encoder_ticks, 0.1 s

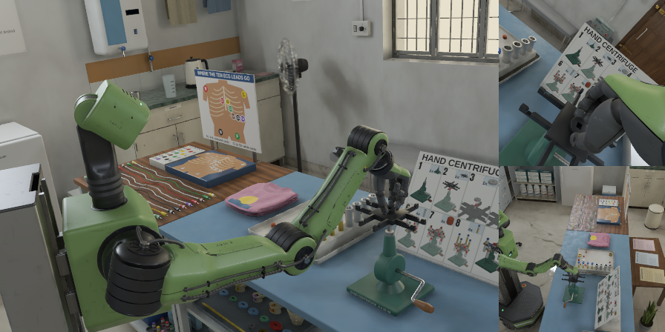R joints 71 -17 64 -99 -10, 695 24 245, 0 -1 -100, 92 40 0, 22, tips 15 27 124, 24 65 125, 6 64 125, -10 43 56. Torso joints 597. Base. Camera 41 -960 791, 28 90 -33, 94 -33 -10
2855,1860,2771,927,1934,22,15,27,124,24,65,125,6,64,125,-10,43,56,597,0,0,2048

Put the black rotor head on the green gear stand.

2847,1860,2775,930,1927,7,17,48,117,22,54,121,6,55,121,-10,43,56,597,0,0,2048
